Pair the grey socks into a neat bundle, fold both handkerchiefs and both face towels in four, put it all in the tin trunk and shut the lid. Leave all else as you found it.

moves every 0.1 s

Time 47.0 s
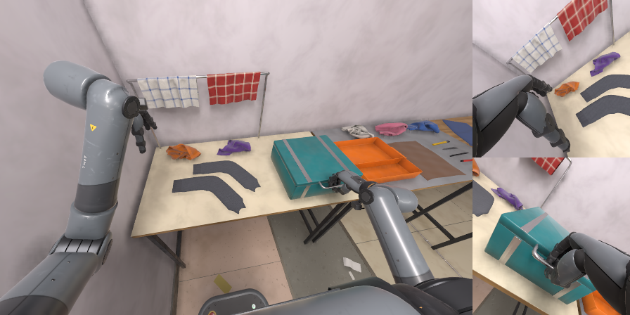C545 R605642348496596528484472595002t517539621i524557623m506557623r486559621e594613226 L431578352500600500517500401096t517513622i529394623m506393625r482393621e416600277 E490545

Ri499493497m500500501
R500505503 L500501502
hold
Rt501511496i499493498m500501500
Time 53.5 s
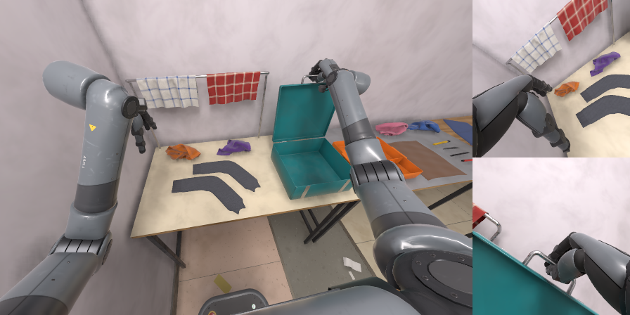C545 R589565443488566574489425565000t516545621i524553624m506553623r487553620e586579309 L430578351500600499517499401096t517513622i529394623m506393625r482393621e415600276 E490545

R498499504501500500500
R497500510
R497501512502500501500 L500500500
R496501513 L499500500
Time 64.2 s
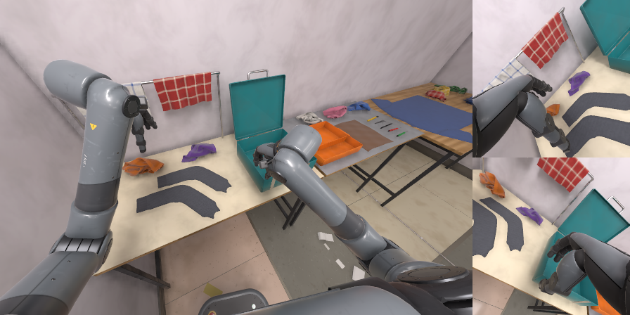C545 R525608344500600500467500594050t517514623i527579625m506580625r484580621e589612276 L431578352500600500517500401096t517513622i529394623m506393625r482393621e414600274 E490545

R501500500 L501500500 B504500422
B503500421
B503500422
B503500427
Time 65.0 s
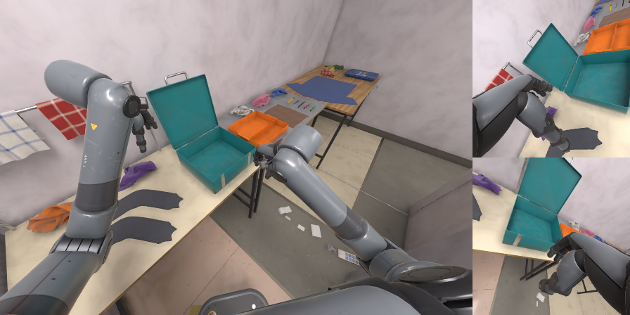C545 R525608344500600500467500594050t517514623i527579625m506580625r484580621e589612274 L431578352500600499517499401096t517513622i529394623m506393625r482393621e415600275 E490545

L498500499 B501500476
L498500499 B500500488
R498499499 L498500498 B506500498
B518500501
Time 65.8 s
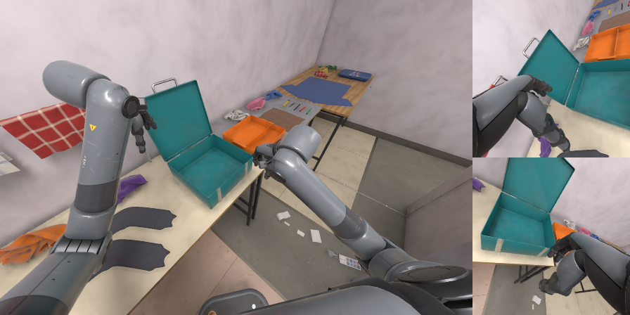C545 R525608344500600500467500594050t517514623i527579625m506580625r484580621e590612274 L431578351500600500517500401096t517513622i529394623m506393625r482393621e415600276 E490545

B554500499
L500498497 B547500499
B535500499
B521500498
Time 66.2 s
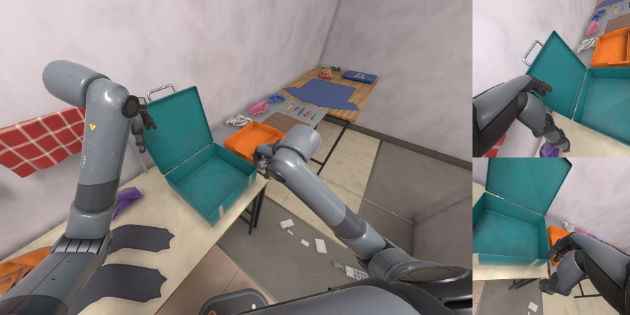C546 R525609343500600499467501594050t517514623i527579625m506580625r484580621e591612272 L431578351500600499517499401096t517513622i529394623m506393625r482393621e416600274 E490545

B507500502
B500500511
B498500524
L499498495 B499500539
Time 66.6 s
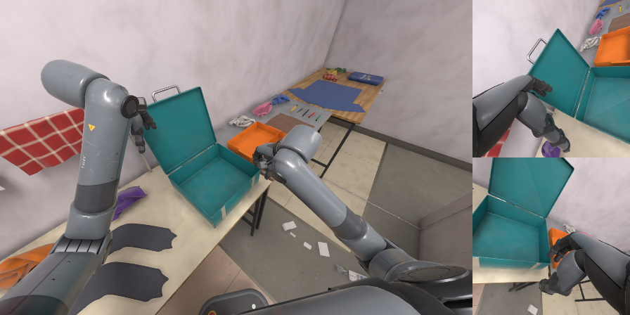C545 R525608343500600500467500594050t517514623i527579625m506580625r484580621e590612273 L430577351500600500517500401096t517513622i529394623m506393625r482393621e416600278 E490545

R498501501 B500500551
R497502503 L497502502 B500500560
B500500566
B500500572
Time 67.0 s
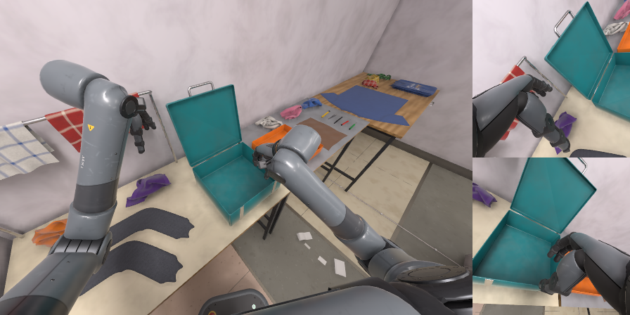C546 R525608343500600500467500594050t517514623i527579625m506580625r484580621e590612273 L430578350500600499517499401096t517513622i529394623m506393625r482393621e415600275 E490545

L500498496 B500500576
R499500500500499500500 B500500578
B500500578
B500500576
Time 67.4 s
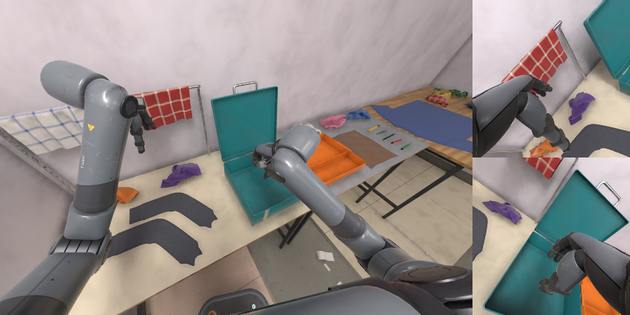C545 R524608344500600500466500594050t517514623i527579625m506580625r484580621e590612274 L430578351500600499517499401096t517513622i529394623m506393625r482393621e415600276 E490545

B500500571
B500500564
R501499499 L501499499 B500500555
B500500545
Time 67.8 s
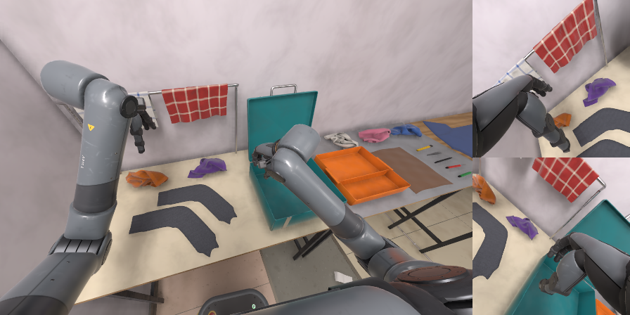C545 R525608344500600500466500594050t517514623i527579625m506580625r484580621e591612273 L430578351500600500517500401096t517513622i529394623m506393625r482393621e417600278 E490545

R502500501 B500500533
R502500500 L502500501 B500500521
R502500499500501500500
L502499500
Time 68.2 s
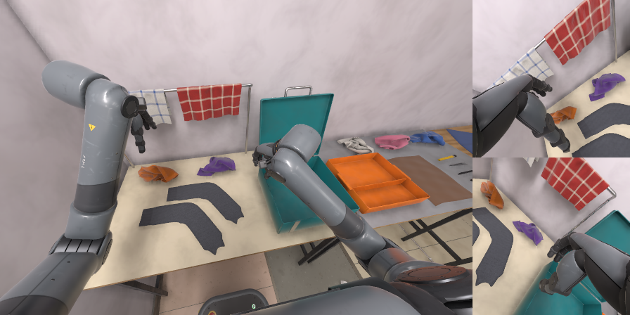C545 R525608344500600500466500594050t517514623i527579625m506580625r484580621e590612274 L430578351500600500517500401096t517513622i529394623m506393625r482393621e416600277 E490545

hold
hold
hold
hold
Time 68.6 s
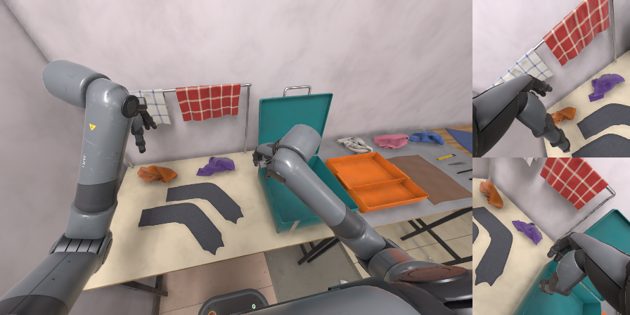C545 R525608344500600500467500594050t517514623i527579625m506580625r484580621e590612274 L430578351500600499517500401096t517513622i529394623m506393625r482393621e415600277 E490545

hold
hold
R497507499500499500500 L500511501t500498501i500502501m500502500r500502500
R492514497500497500500t500501500m500499500r500499500 L498522501t500496501m500501500r500505500
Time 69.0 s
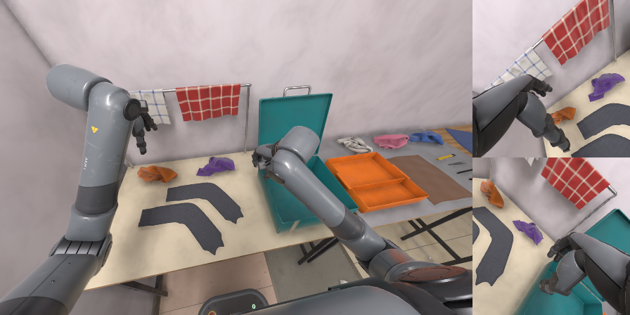C545 R524610344500600500466500594050t517514623i527579625m506580625r484580621e590612274 L430581352500600499517499401096t517511622i529395624m506394625r482394621e415601276 E490545

R490518496500496500500 L497527501t500499501m500502500r500502500
R490518496500496500500i500499500 L497527501t500496501i500504501m500505500r500504500
R491517496500496500500 L498527501t500492502i500506502m500506500
R491517497500497500500t500501500r500499500 L499527501t500494501i499505500m500504500r500505500
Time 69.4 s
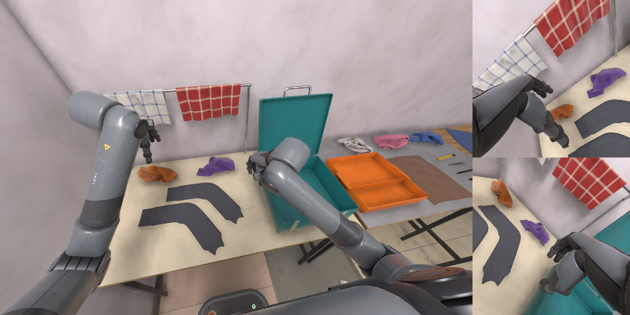C545 R520618342500600500460500592048t517514623i526579625m506579625r485579621e590613270 L429593352500600499517499401089t517505624i528400625m506399625r483399621e415607269 E490545

R491517497500497500500i500499500m500499500 L499526501t500499500i500501500m500500501
R491518496500496500500r500499500 L498527502t500497501i500501500m500501500r500504500
R491517496500496500500t500504500i500497500m500498500 L497527502t500500499i500502500m500505500
R491517497500497500500t499500500i500499500m500499500r500499500 L498526501m500504500r500504500
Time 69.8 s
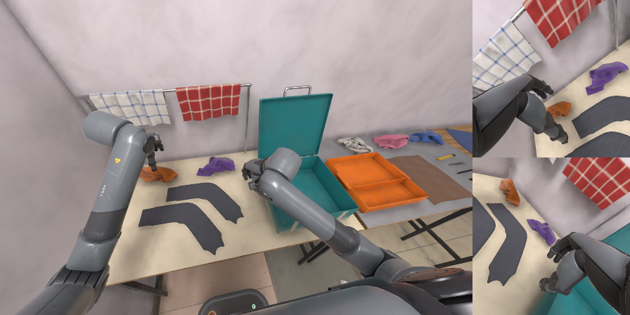C545 R516625341501600500455501589044t517517623i526577625m506577625r485578621e590614268 L428604353500600499517499401083t517503625i528403625m506402625r483404621e415611262 E490545

R491517497500497501500t500501500 L498526501t500500499i500502499m500505500
R491517496500496501500r500499500 L498527501500499500500t500496500i500502500m500505500r500505500
R491517496500496500500r500499500 L498527501t500494500i500503500
R491517497500496500500i500499500r500499500 L498527501i500504500m500505500r500504500
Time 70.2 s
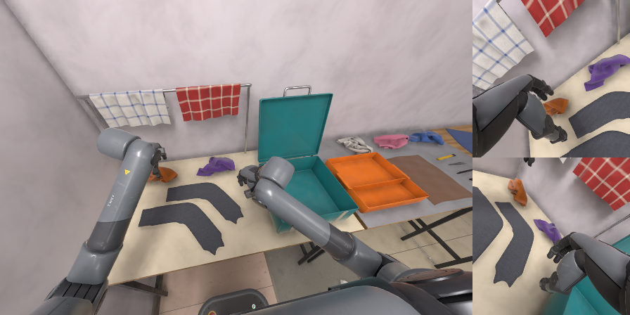C545 R512633339500600500450500587044t517517623i526577625m506577625r485577621e590615266 L428616353500600499518499402075t517499624i528407625m506408625r483409621e416615256 E490545

R491517497500497500500m500499500 L498526501t500496500
R491518497500497500500r500499500 L498527501t500495500i500503500m500505500r500504500
R491517496500496500500t500504500i500497500m500498500 L498526502i500504500
R491517496500496500500t500500501i500499500m500499500r500499500 L498527502t499496500m500504500r500505500
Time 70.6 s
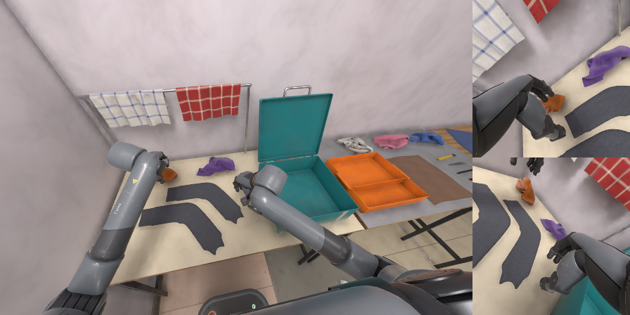C545 R508640338500600499446501584041t517518623i526575625m506576625r485576621e589616264 L427627354500600499518499402065t517494624i527411625m506413625r484413621e417617251 E490545

R491517497501497501500t500504500i500497500m500498500 L498527501t499497500i500503500m500503500r500503500
R491517497501497501500t500501500i500500499m500499500r500499500 L498527501t500496500i500504500m500504500r500504500
R490517496500496500500t500500499i500501500 L498526501t500496500i500504500
R491517497500496500500t500499500i500501500r500499500 L498526501t500496500i500504500m500505500r500504500
